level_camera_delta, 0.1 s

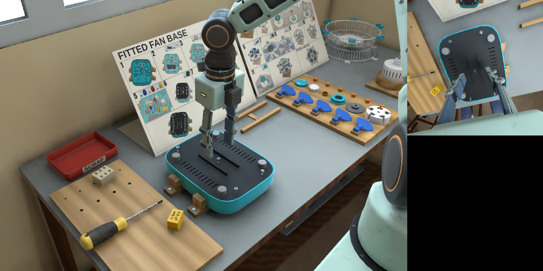R 29 570 745, 0 100 1, 74 0 67, 57. Base. Camera 1469, -1 59 81, 100 1 0

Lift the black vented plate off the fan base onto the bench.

R500505499 B500500500
